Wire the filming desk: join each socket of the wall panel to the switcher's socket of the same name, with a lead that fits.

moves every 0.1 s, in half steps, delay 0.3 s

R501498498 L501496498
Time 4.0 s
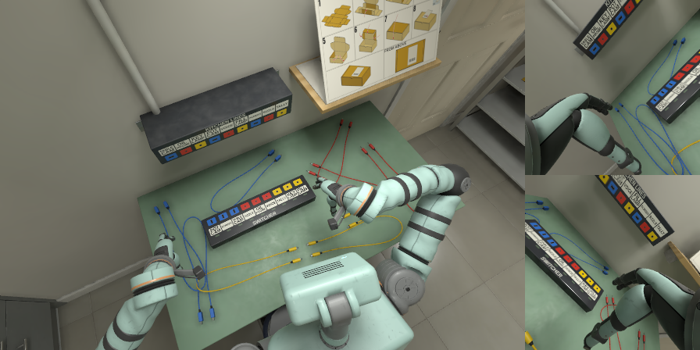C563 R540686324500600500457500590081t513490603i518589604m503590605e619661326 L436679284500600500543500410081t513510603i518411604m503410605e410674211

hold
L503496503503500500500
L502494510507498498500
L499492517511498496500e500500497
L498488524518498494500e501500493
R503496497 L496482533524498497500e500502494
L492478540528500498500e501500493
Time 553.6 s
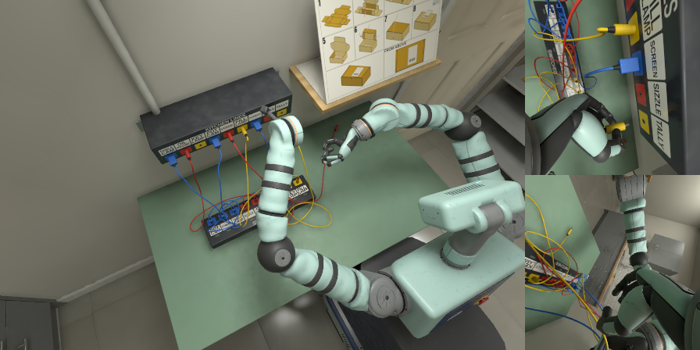C563 R539673358417551522475500403013t515522590i514558591m505537563e650668375 L515667382536530589529406520003t515474590i516455592m506462553e503662281

hold
hold
R506496500 L506496500
R507496501 L508496499
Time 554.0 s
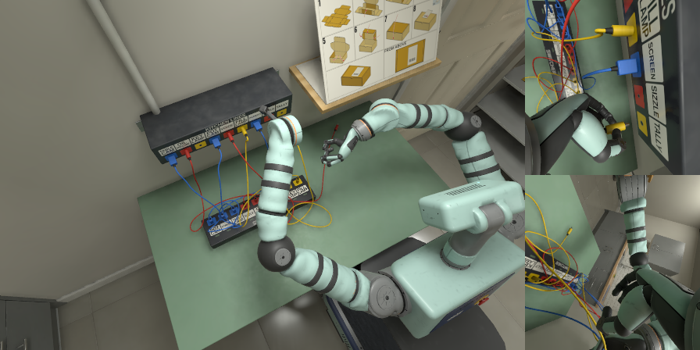C563 R539673358416550522475500403013t515522590i514558591m505537563e650668375 L515667382535529589529406520003t515474590i516455592m506462552e503662281

hold
hold
hold
L502496504502494501500
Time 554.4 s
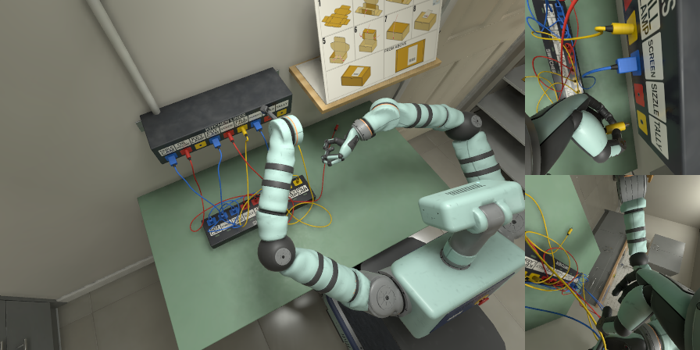C563 R540673358416550522475500403013t515522590i514558591m505537563e650668375 L515667382535529589529406520003t515474590i516455592m506462552e503662281

L502494510502490501500
L503494515503486503500
L502496520503482503500
L499496517502486501500
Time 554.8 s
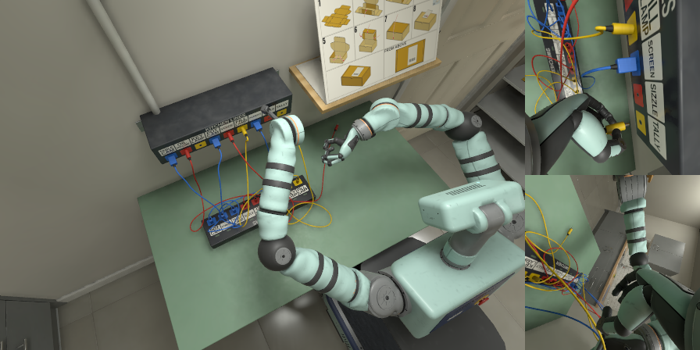C563 R539673358416550522475500403013t515522590i514558591m505537563e650668375 L515667384532529590528406520003t515474590i516455592m506462552e504662282

L497496516502492501500
L497496510
L499496504e506496508
Lt500494497i502511492m500500501
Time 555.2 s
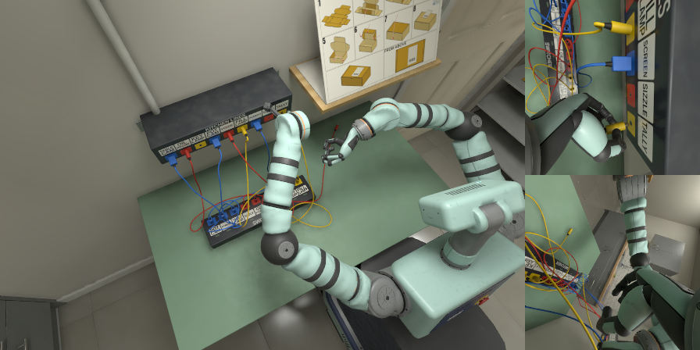C563 R540673358416550522475500403013t515522590i514558591m505537563e650668375 L514666388522528593527406521003t515474590i516455592m506462552e506661285

Lt501492496i503513491
Lt501490495i503514489
L502496501t501488494i503516488
Lt502486492i504517486
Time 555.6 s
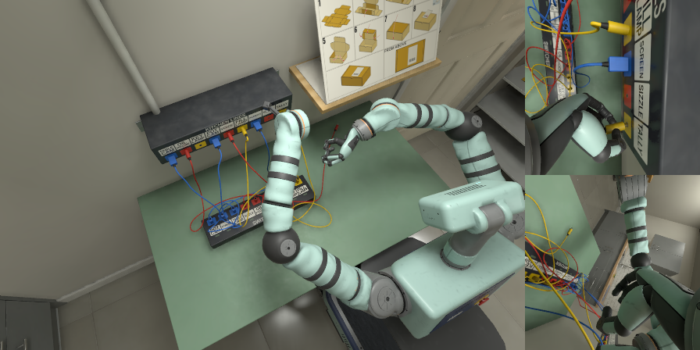C563 R540673358416550522475500403013t515522590i514558591m505537563e650668375 L514667389522528594527406521003t514474590i516454592m506462552e506660285

Li504518486
Lt503481488i505521481
L502496504t504479487i506522480
L500496506i506522479
L499496510
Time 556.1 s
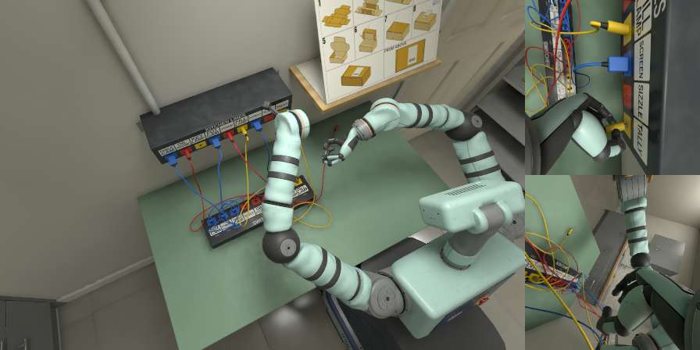C563 R540673358416550522475500403013t515522590i514558591m505537563e650668375 L513667389522528594527406521003t514474590i516454592m506462553e506660285

L497496513
L496496515
L497498516
L498496514t504479485i506522480
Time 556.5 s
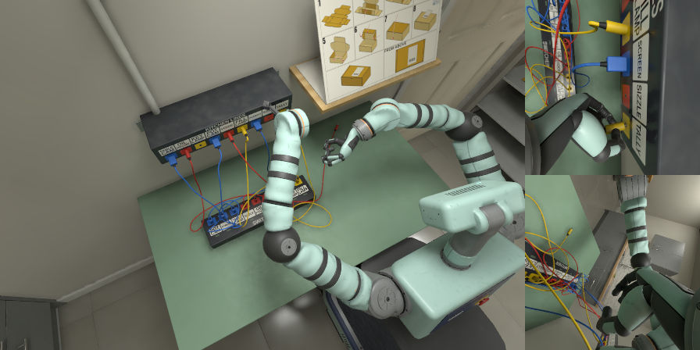C563 R540673358416550522475500403013t515522590i514558591m505537563e650668375 L513666389522528594527406521003t514473590i516454592m506462553e507660287

L496496517
hold
L498498512
L503498503
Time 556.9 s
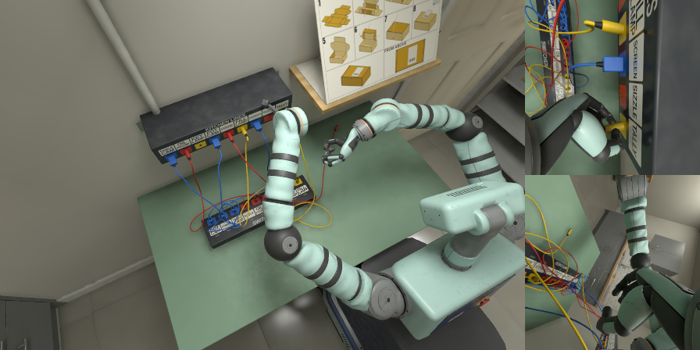C563 R540672357416550522475500403013t515522590i514558591m505537563e650669375 L513666390522528594527406521002t513472590i515453592m506461552e507660288

L505498497
L505498497
hold
hold
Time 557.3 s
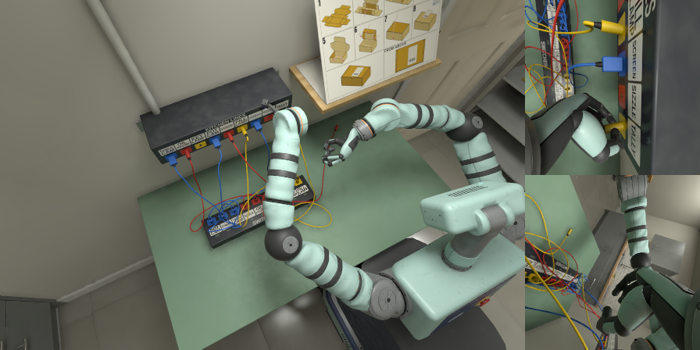C563 R539673358416550522475500403013t515522590i514558591m505537563e650669375 L513666390522527594527406521002t513472590i515453592m506461552e507660287

hold
R517498501 Lt502486493i503516489
R536500504 L503496500t500498499i500503499
R563502509e557504516 Lt500501500i500499500
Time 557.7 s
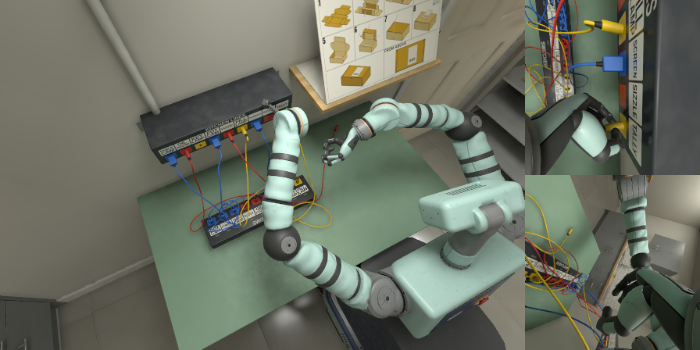C563 R539673358416550522475500403013t515522590i514558591m505537563e650668375 L513666390522527594527406521002t514472590i515453592m506462552e507660287

R586506512e582508517 L503496500t500502500
R605508515 L502494494t500502500i500498500
R616510517 L500492484t501503500i500498500
R619508517 L498482472t500507500i499491499m500501503
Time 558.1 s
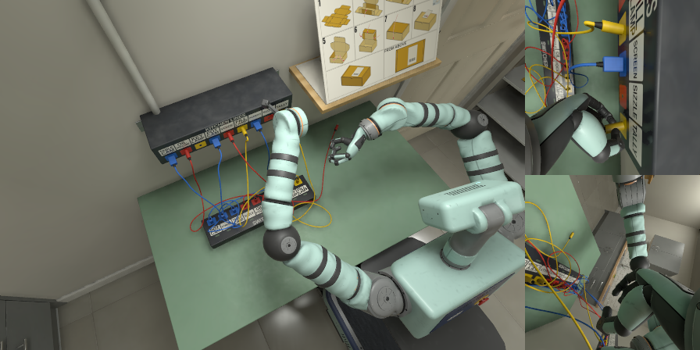C563 R549674359416550522474500403013t515522590i514558591m505537563e663669378 L513666390522528594527406521004t513473590i515452593m506462553e507660287

R619510514 L498470459t500505500i499491499m500501506
R619510514 L500456450t500502500i499494499m500502506
R618510515 L508446447500500503500m500501506
R618510518 L525452445498502509500
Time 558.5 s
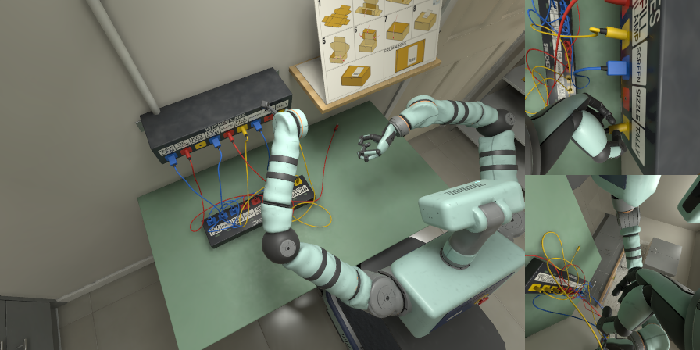C563 R574676364416550523474500403013t515522590i514558591m505537563e688674379 L512664386522527594527406521011t514478590i515447592m506462554e505659282

R619510517 L543464445497506516500m500500503
R619510517 L568488453497510529500
R619510517 L586516463496512539500
R619510517 L594542485494516542500
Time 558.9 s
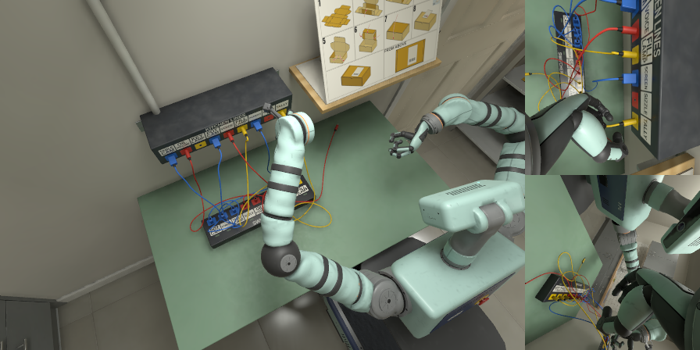C563 R601679368416550523474500403013t515522590i514558591m505537563e713679370 L516654374521529593532408521013t514479590i514443592m506464561e506655275

R615510516500500500500 L593558508494520542500
R605508515 L585568527495522540500
R592506515 L579576540496522539500e531488560
R568504510 L570578551496524536500
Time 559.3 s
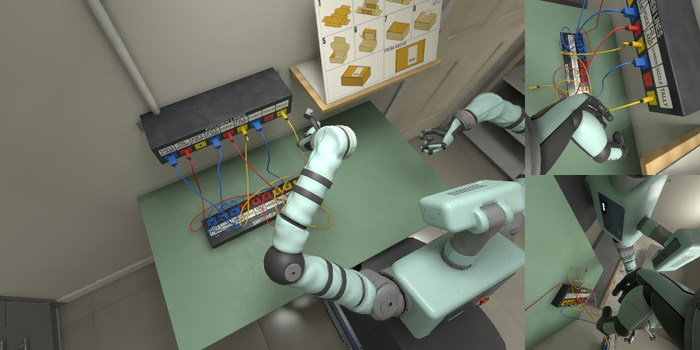C563 R627682372416550523474500403013t515522590i514558591m505537563e732676350 L535660369521538590560422519013t514479590i514443592m506464562e508652276

R543502505e508500481 L565578557497524534500
R520500501 L557578563499524533500
L551580569498526530500
L545578571500528528500
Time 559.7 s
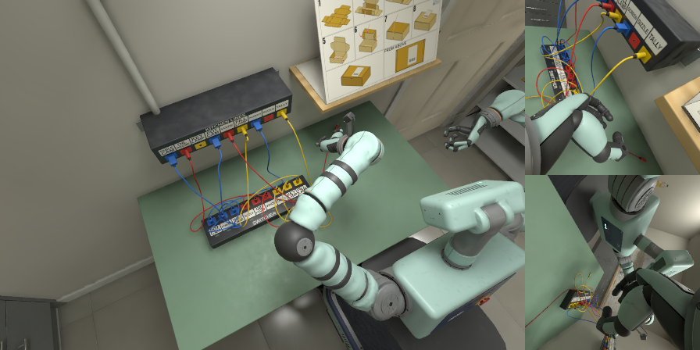C563 R645684375416549523474500403013t515522590i514558591m505537563e737672338 L552678379523548585582444509013t514479590i514443592m506464562e516651291

L539578575500528528500
L535576579500528528500
R500496497 L533576582501530527500
L526576584504532527500
